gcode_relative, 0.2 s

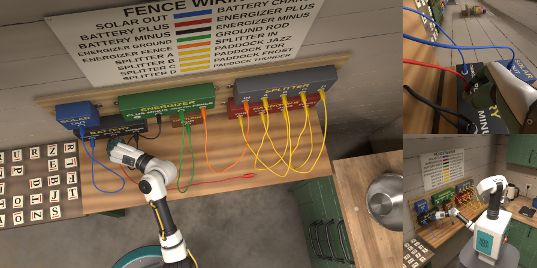R 626 -150 103, 84 14 -53, 12 90 43, 1, tips 17 37 124, 16 61 126, 6 44 64, -10 43 57, -21 41 52. Base. Camera 244 -340 1293, 26 -8 -96, -29 -96 0

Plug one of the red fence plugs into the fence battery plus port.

G91 G1 X1.1 Y0.2 Z0.4 A0.0 B0.0 C0.0 S0.1
M100 (thumb) -0.1 -2.1 0.6
M100 (index) -0.7 4.4 1.4
M100 (middle) 0.0 -0.8 1.1
M100 (ring) 0.1 -0.3 1.3
M100 (little) 0.1 -0.2 1.4
